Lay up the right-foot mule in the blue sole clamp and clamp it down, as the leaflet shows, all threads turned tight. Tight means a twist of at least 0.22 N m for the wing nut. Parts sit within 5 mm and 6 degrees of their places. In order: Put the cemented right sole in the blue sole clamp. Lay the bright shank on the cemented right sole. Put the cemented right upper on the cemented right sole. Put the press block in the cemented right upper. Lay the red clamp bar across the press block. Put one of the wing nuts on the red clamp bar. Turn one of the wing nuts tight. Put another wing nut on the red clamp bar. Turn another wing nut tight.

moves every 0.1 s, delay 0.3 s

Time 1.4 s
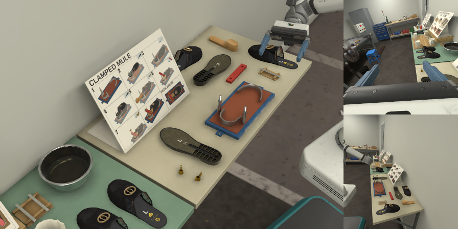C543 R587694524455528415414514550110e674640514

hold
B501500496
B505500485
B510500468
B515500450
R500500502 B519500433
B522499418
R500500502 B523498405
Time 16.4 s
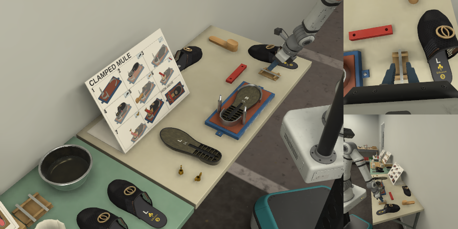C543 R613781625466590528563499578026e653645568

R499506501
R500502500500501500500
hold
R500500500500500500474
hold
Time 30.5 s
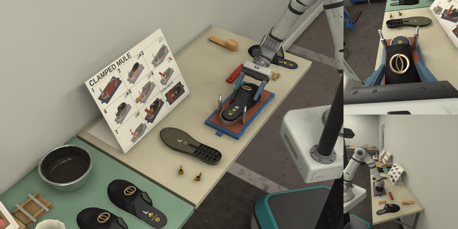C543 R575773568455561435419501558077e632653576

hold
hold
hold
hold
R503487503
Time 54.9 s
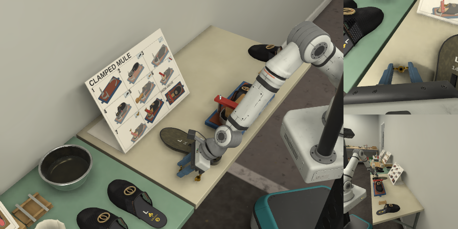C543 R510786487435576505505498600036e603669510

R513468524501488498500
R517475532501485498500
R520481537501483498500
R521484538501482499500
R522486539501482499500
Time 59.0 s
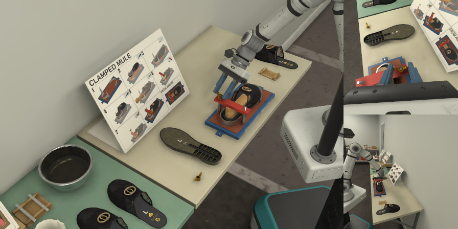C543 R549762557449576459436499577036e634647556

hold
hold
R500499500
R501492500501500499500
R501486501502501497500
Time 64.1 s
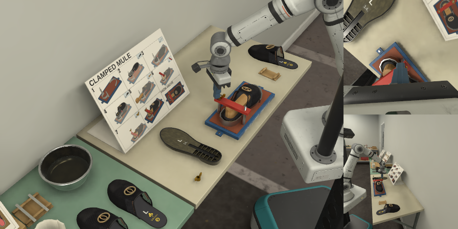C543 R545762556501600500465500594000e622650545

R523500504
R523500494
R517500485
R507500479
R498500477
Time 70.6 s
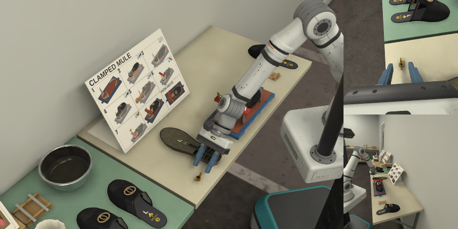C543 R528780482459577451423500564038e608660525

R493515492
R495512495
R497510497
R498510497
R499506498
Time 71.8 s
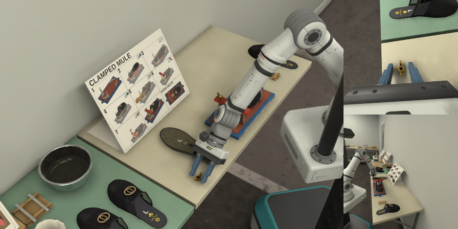C543 R526788478459577451423500564038e601666522

hold
hold
hold
hold
hold
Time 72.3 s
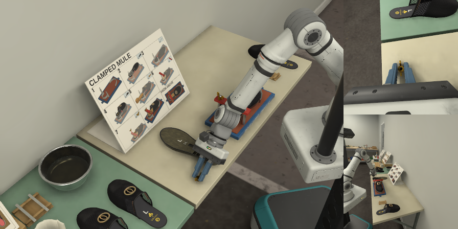C543 R526788478459577451423500564015e601666522

R500486500
R500472500
R501459501
R501451501
R504447505500499500500
R509450512500498500500
R518461524500496499500
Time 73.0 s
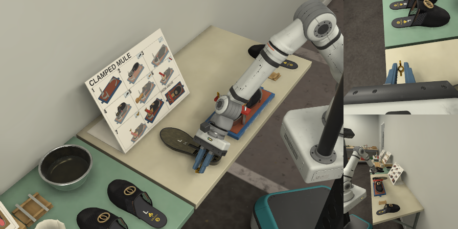C543 R525775479459576451423499564015e608661524

R526473535500495499500
R530484541500494500500
R532492543500493500500
R533497544500493500500
R533500545500493500500
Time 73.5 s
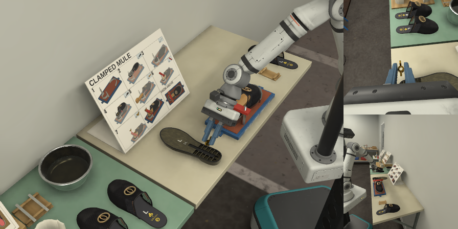C543 R536753493462576447418499558015e629647534

R534501545500493499500
R533502544500493499500
R533502544500493500500
R533503544500493500500
R532506543500493500500
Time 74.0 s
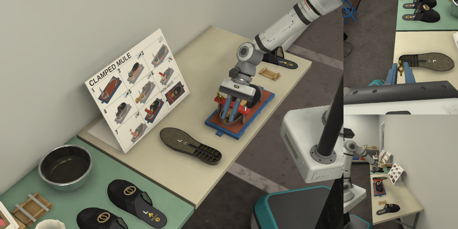C543 R552752515469576443412500548015e638644542

R529509540500494499500
R521513529500495499500
R513516517
R506511507
hold
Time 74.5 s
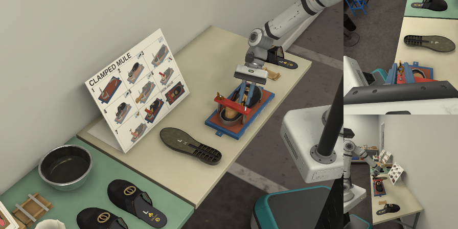C543 R569754537476576439407500538015e644643548

R500500500
hold
R500500500500499500500
R500500500
R500501500
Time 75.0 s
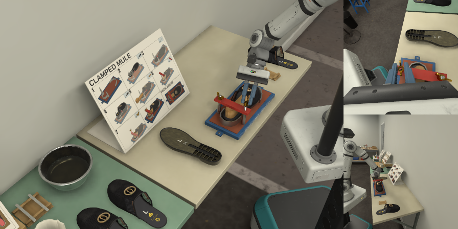C543 R571758540477576439407501536015e642644551

R500504500
R500505501
R500505501
R500505500
R500505499
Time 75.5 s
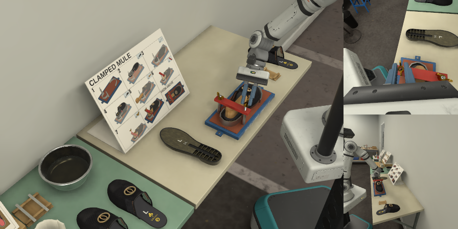C543 R571759540478576439406501535015e641644551

R500504500
hold
hold
R500500500
hold
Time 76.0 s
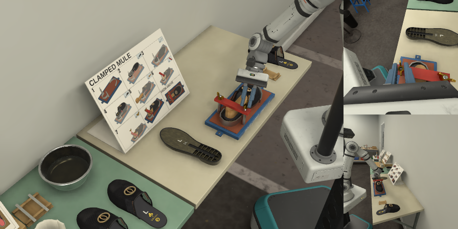C543 R571761540478576439406501535015e639645552

R500502500
R500505500
R500505500500503501500
R500502500500507500500
R499502500500511500500
R499502500500515500500
R499501500500515499500
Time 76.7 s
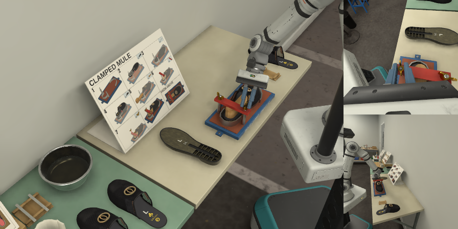C543 R571763540475575439408500538015e638645553

R499501500501512499500
R499501500501508499500
hold
R500501500500501500512
hold
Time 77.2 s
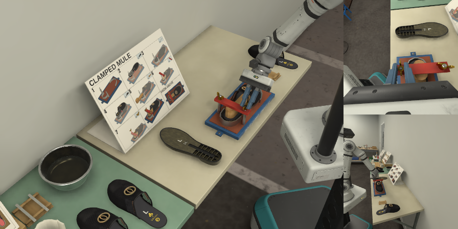C543 R571763541462576447419500559015e644643550

hold
hold
hold
hold
R500495500
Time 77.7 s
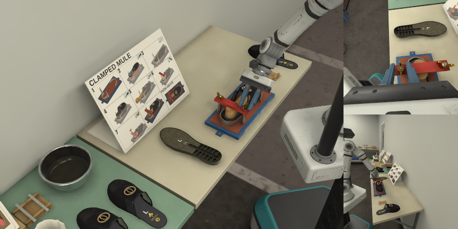C543 R571763541461576448420500560027e645643550

R500487500501500499500
R501485500504502497500
R503491499508504494500
R503496499510506491472
R503499499511506490500
R504500500511506491500
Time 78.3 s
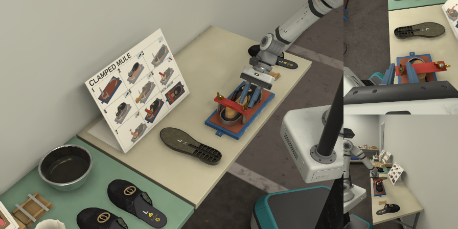C543 R571759541462578450421500561027e649642547

R504500500510506491500
R503500499509506491500
R503501499509506490500
R504501499509506490500
R505500499510506489500
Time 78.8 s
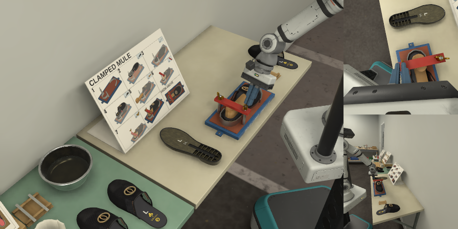C543 R573758540473592473429500570000e656640542

R505500499510506488500
R504500500509506489500
R504500500508506490500
R504499499506505492500
R502499499504503495500
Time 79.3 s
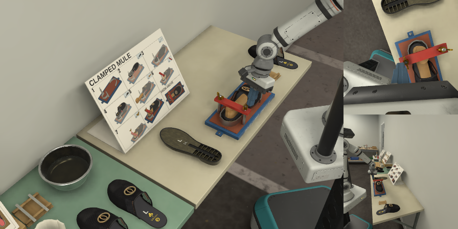C543 R575758540488599490436500577000e654641541

hold
hold
R501506500
R499512499
R492510494
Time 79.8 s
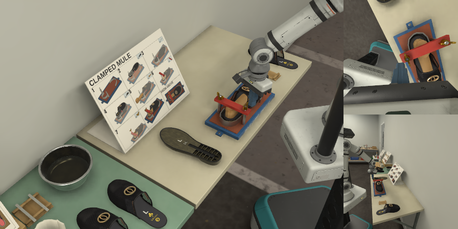C543 R576758539500600501441499581000e650641540

R485504489
R481501494
R479500504
R483500514
R489500520
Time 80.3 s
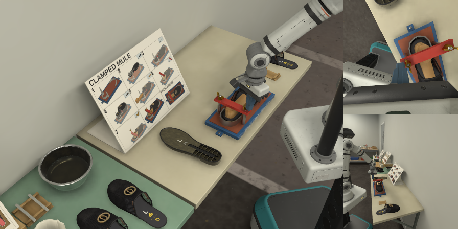C543 R573761537500600500441500581000e645642539

R500500523
R510500521500500500500
R519500512
R524500503
R522500493
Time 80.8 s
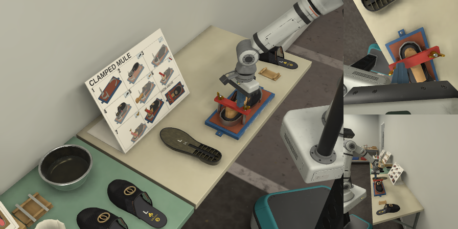C543 R567762544500600500441500581000e639644541

R516500484
R507500478
R497500477
R485500483
R479500490
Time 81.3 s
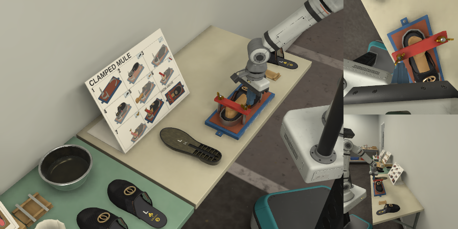C543 R576762544500600500441500581000e647642541

R477500500
R480500510
R488500519
R496500523
R507500521
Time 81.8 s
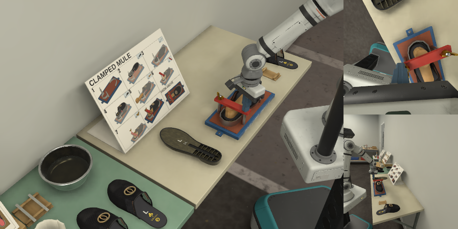C543 R569762537501600500441500581000e641643539

R516500516
R522500507
R524500497
R518500486
R511500479
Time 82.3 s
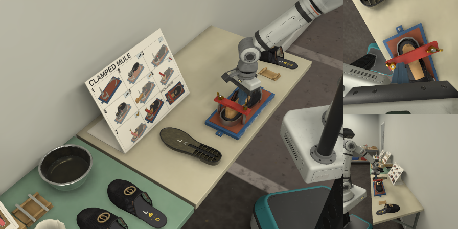C543 R569762547500600500441500581000e641643542

R500500477
R489500479
R481500488
R477500496
R479500508
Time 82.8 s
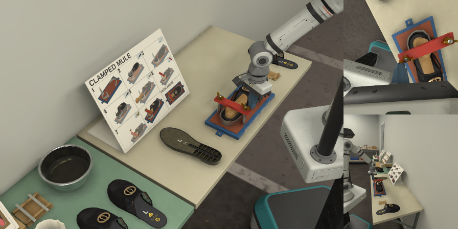C543 R576762540500600501441500581000e647642540

R484500517
R493500522
R504500522
R514500517
R521500510
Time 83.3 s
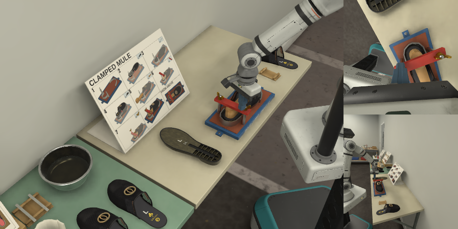C543 R567762540501600500441500581000e639644540

R523500500
R521500490
R513501481
R505500477
R493500479
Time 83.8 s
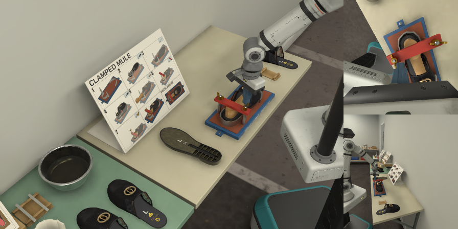C543 R573762547500600500441500581000e644642542

R483500484
R478500494
R477500504
R482500514
R489500521
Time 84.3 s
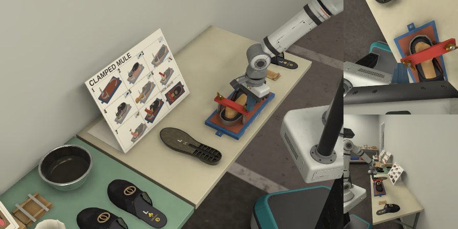C543 R574762537500600501441500581000e644642539

R500500523
R511500520
R519500512
R523500504
R522500493
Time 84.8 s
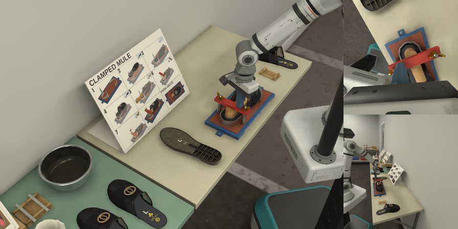C543 R567763544500600500441500581000e638644541

R516500483
R507500478
R497500477
R489500483
R485500490
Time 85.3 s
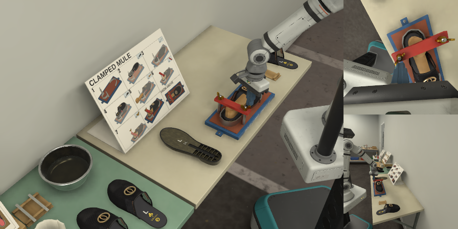C543 R576763544500600500441500581000e647642541

R486500496
R487500500
R489500503
R490500504
hold
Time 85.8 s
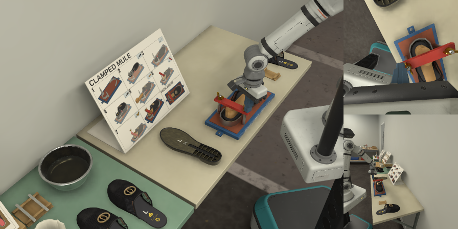C543 R572763536501600500441500581000e642643539

hold
hold
R499493499
R504486497500500503500
R509477498498500505500
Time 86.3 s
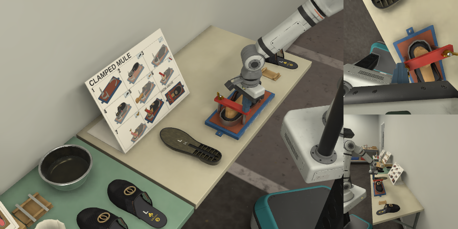C543 R571763537502600500441501581000e640643539

R512474499495500508540
R511474500492500511540
R513475500491500513540
R515475499490500514540
R516475499490500514540
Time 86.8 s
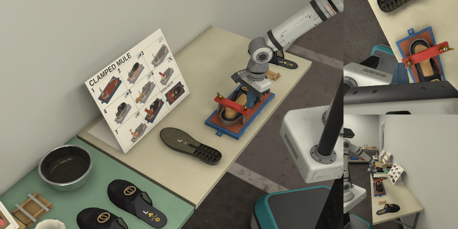C543 R574754536495600496441500581000e653641540

R515475499491500514540
R513477499491500513540
R511481499492500510540
R508487500495500506540
R504493500498500503540
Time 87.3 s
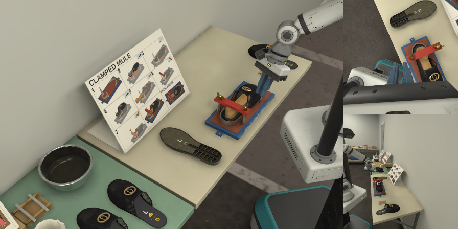C543 R582740536469593479442499581014e681641538

R501498500499500501540
R499500500500500500540
R499500500500500500540
R500500500500500500540
R501500500500500500532
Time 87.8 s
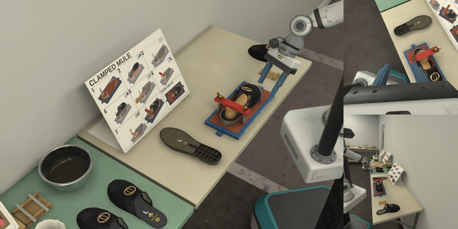C543 R585734535459587471442500581059e692643535

R500500500
hold
hold
hold
hold
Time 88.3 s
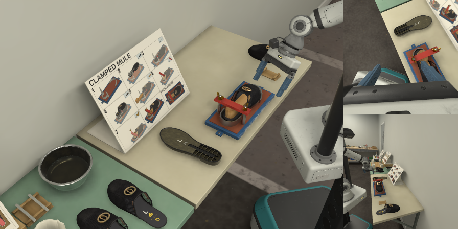C543 R585734535459587471442500581109e692643535

hold
hold
hold
hold
hold
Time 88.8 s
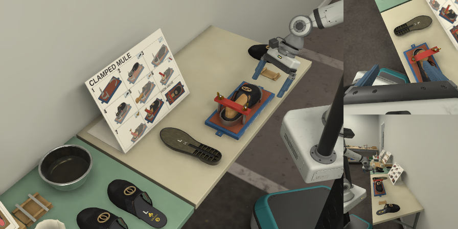C543 R585734535459587471442500581109e692643535

hold
hold
hold
hold
hold
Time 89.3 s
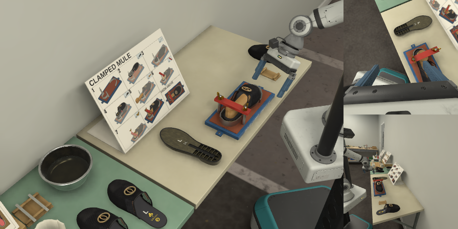C543 R585734535459587471442500581109e692643535

done
